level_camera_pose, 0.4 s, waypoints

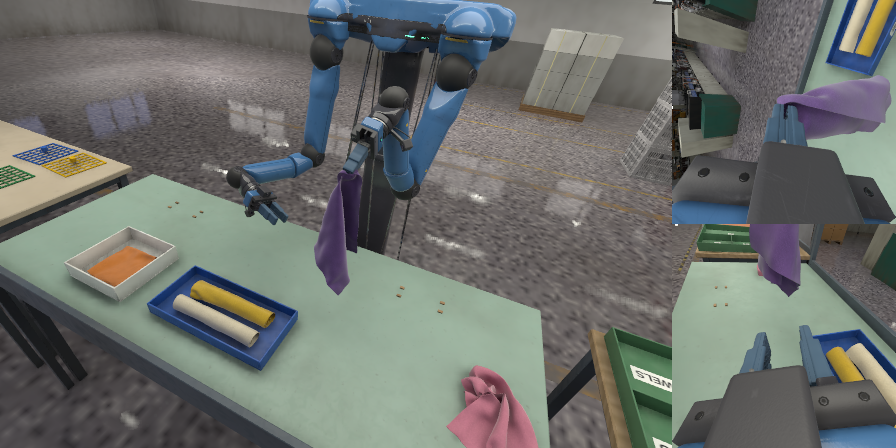R -135 599 850, 71 25 -66, -59 -29 -75, 36. L 62 347 720, -48 56 -67, 18 81 56, 3. Base. Camera 824, 5 58 81, 100 -8 0
R466650462571525434441471425036 L515587430452556433518581556003 B500500500

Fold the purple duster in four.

hold
